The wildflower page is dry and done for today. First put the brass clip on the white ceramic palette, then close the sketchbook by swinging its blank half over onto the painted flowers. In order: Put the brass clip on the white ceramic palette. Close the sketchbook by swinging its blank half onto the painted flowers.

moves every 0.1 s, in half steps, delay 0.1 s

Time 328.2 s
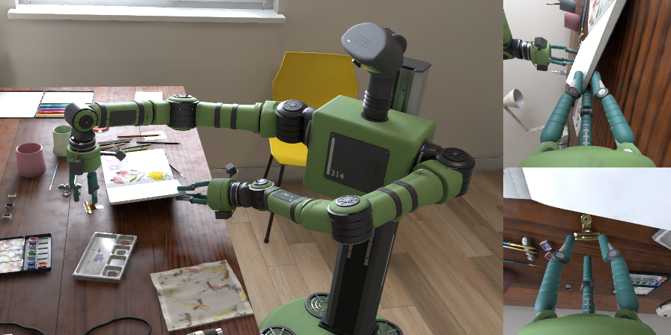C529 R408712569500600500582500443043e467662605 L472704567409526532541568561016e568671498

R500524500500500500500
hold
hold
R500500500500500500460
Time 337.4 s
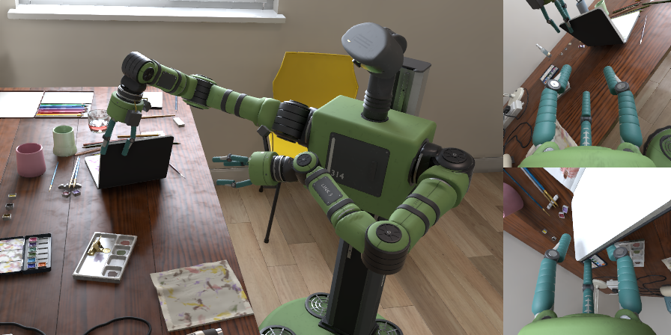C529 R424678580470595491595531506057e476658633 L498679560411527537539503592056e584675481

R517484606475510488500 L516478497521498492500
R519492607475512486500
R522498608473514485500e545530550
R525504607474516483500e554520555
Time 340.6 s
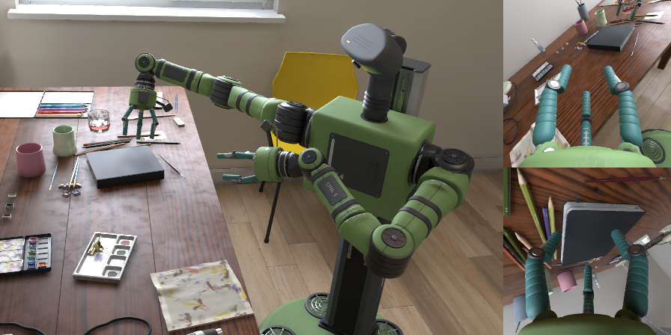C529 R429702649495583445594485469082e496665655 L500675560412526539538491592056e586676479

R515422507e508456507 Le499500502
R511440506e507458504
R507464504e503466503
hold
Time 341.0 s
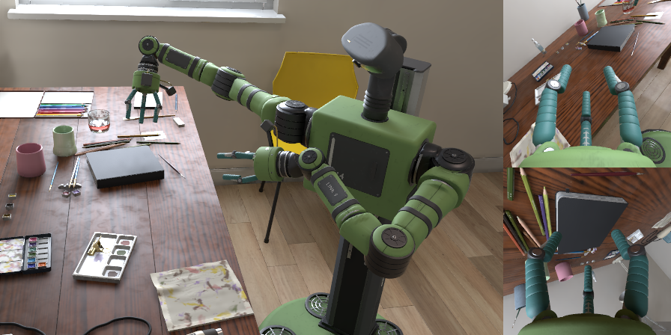C529 R431690651495584445594485469082e497658656 L500675560412526539538491592056e586676479

hold
hold
hold
R512506495504502499494
R525512487511506497479e552500533
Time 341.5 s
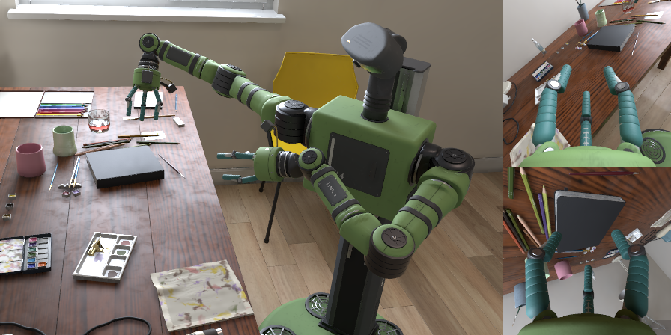C529 R431689651495583445594485469082e497656656 L500675560412526539538491592056e586676479

R548524475520510496500e580504551
R565532466527512494479e592500552
R581540456532514493500
R591544451536516493475
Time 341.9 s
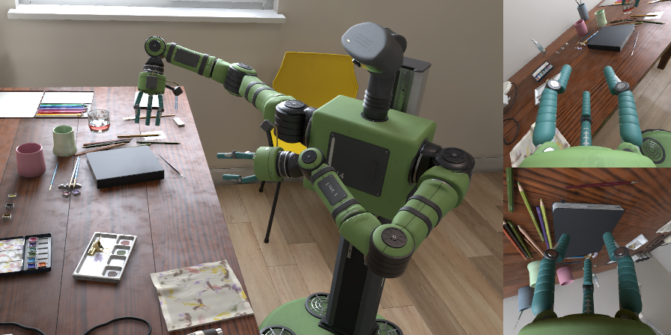C529 R437692648495589454592486463050e507657662 L500675560412526539538491592056e586676479

R596548449540518492500
R600548448543518491477
R599548447541518490500
R598550449541518490491
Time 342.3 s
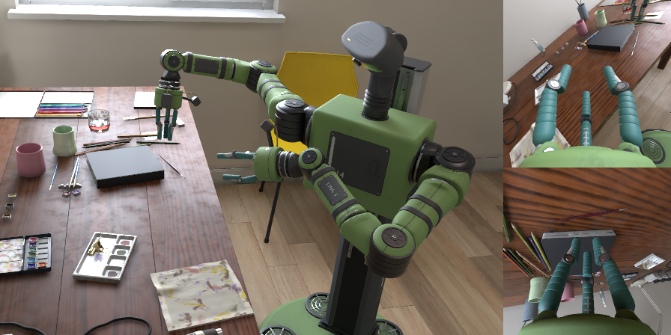C529 R452699640495597475587492452015e523655668 L500675560412526539538491592056e586676480

R582554453534516492500
R564558455527512494495
R542560461
R523560467507504498500e486512498
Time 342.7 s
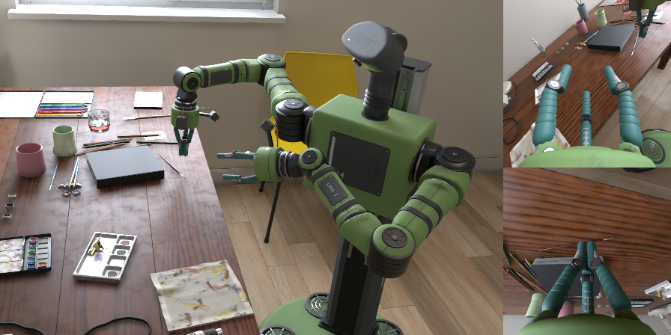C529 R467708632498600497582499443002e528650669 L500675560412526539538491592056e586676480

R509552478
R502540486
R500524494
R501512498
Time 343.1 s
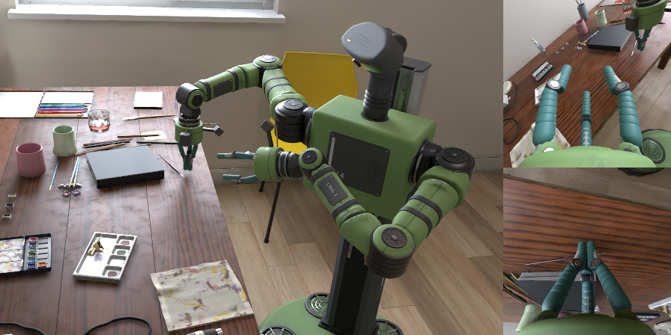C529 R470717627499600500581500441002e526652669 L500675560412526539538491592056e586676479

hold
hold
hold
R492500498
R487502494
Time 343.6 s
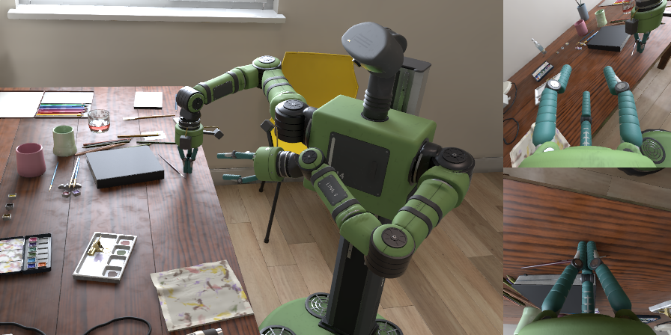C529 R470719627499600500581500441002e526652669 L500675560412526539538491592056e586676479

R480502490
R478502489
R476500488
R477500486
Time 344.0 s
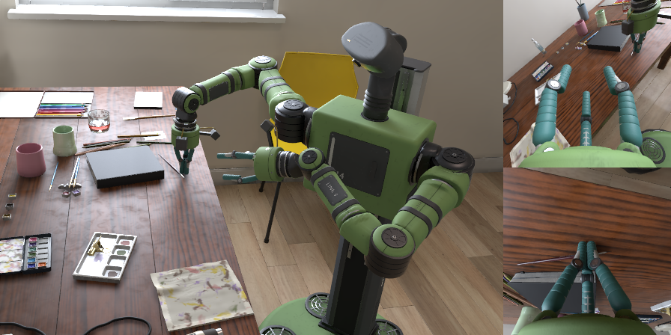C529 R467719625500600500581500441002e523652668 L500675560412526539538491592056e586676479

R475500488
R475500488
R475500488
R476498488
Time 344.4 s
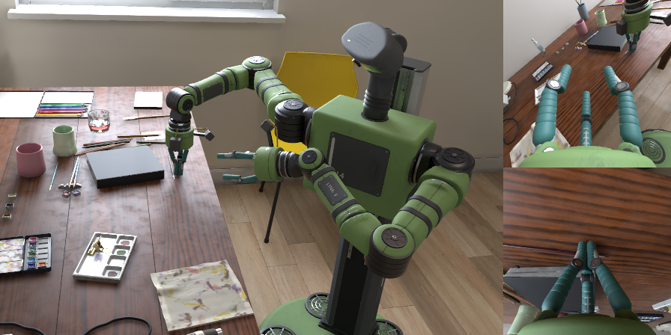C529 R462719623499600500581500441002e518652666 L500675560412526539538491592056e586676479

R484496491
R491492495
R501480503
R508466507500500500510
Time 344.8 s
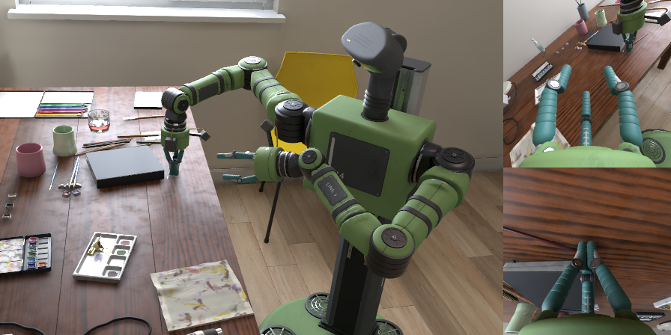C529 R460718622499600500581500441002e515652665 L500675560412526539538491592056e586676479

R512450514500500500507e521496507
R511438518500500500529e523496507
R507426525
R500418532501500498540
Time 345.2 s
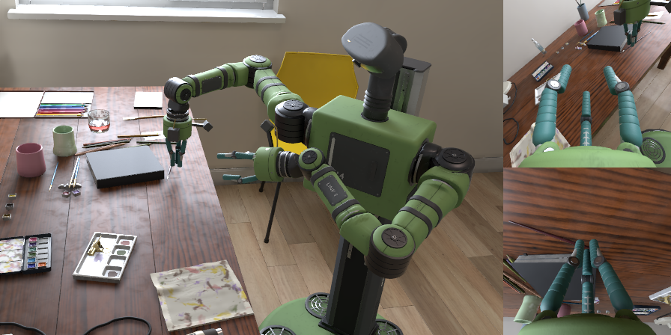C529 R462710624499600500581500441019e517651666 L500675560412526539538491592056e586676479

R497416535501500498524
R498420533501500498516
R499434529500500500500
R500450521
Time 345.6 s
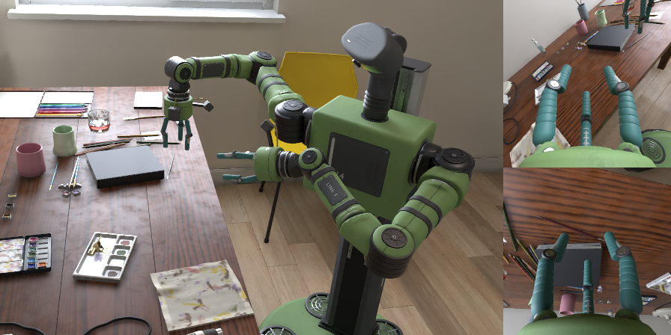C529 R461696630500600500581500441063e520648667 L500675560412526539538491592056e586676479

R498470512
R498486506
hold
hold
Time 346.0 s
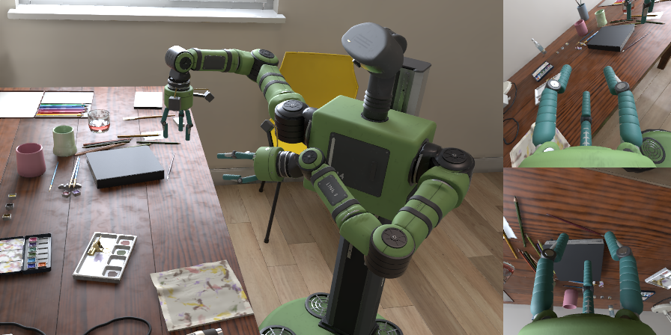C529 R461691632500600500581500441063e521646667 L500675560412526539538491592056e586676479

hold
hold
hold
hold
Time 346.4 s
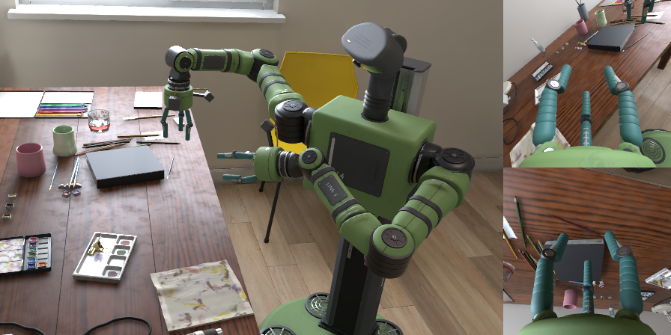C529 R461691632500600500581500441063e521646667 L500675560412526539538491592056e586676479

hold
hold
hold
hold
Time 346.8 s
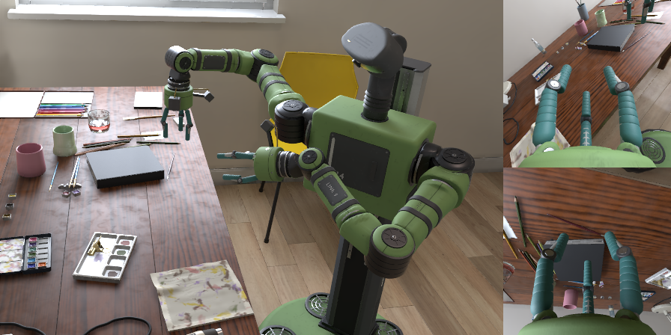C529 R461691632500600500581500441063e521646667 L500675560412526539538491592056e586676479

done
